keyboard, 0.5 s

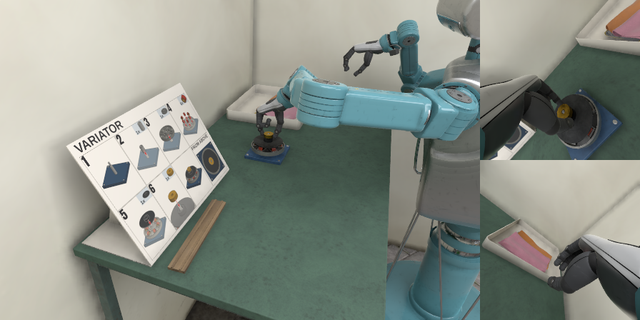R 429 361 1303, -29 94 19, -79 -35 51, 24, tips 15 27 124, 21 66 125, 4 66 125. L 92 488 1013, -1 100 0, 88 1 -48, 18, tips 16 -23 124, 15 -68 125, 7 -45 69. Base. Camera 565, 0 50 86, 100 0 0

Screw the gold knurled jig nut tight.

L> x18 thumb -7 -7 -2 index 6 7 -2
